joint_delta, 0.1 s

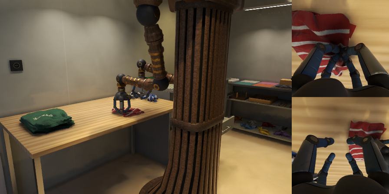R joints 61 14 -83 113 15 -114 -17, 527 -147 924, 0 0 -100, 71 71 0, 63, tips 0 -41 179, 41 0 179, 0 41 179, -41 0 179. L joints -82 26 84 91 -26 -94 -48, 566 44 815, 0 0 -100, -71 71 0, 6, tips 0 14 174, 17 0 173, 1 -12 172, -13 1 173. Torso joints 530. Base. Camera -720 1085 1319, 68 -70 -22, -72 -70 0

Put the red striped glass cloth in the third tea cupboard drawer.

R499500500500500500500501t500501500i500500500m500500500r501500500 L500499506503513499494494t500478485i468499477m499530477r532499476 B500500500
